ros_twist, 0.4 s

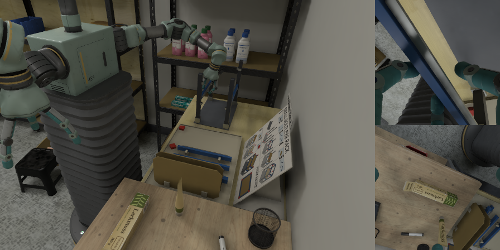R 308 -438 418, 0 0 -100, 0 100 0, 142, tips 0 -82 147, 71 41 147, -71 41 147. L 404 538 147, -28 -3 -96, 96 6 -28, 47, tips 0 32 147, 27 -16 147, -27 -16 147. Base. Camera 797 -715 781, -31 77 -57, 92 39 3

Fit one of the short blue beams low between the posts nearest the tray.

right_twist: {linear: {x: 0.000, y: 0.001, z: 0.000}, angular: {x: 0.00, y: 0.00, z: 0.00}}
right_gripper: {position: 0.142}
right_thumb: {thumb_x: 0.000, thumb_y: 0.000, thumb_z: 0.000}
right_index: {index_x: 0.000, index_y: 0.000, index_z: 0.000}
right_middle: {middle_x: 0.000, middle_y: 0.000, middle_z: 0.000}
left_twist: {linear: {x: 0.023, y: 0.000, z: 0.117}, angular: {x: 0.00, y: 0.00, z: 0.00}}
left_gripper: {position: 0.038}
left_thumb: {thumb_x: 0.000, thumb_y: -0.014, thumb_z: -0.005}
left_index: {index_x: -0.019, index_y: 0.011, index_z: -0.006}
left_middle: {middle_x: 0.021, middle_y: 0.012, middle_z: -0.007}
cmd_vel: {linear: {x: 0.000, y: 0.000}, angular: {z: 0.000}}
